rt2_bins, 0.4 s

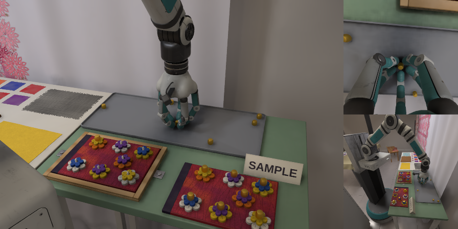R 614 102 20, 0 0 -100, 47 88 0, 24, tips 0 -20 146, 18 -6 147, 12 16 147, -12 17 147, -19 -6 146. Base. Camera 65 -366 491, 63 56 -53, 65 -76 -3

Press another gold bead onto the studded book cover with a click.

0 128 128 128 128 128 128 234 128 132 128 123 130 128 125 125 128 131 125 127 133 129 128 128 128 128
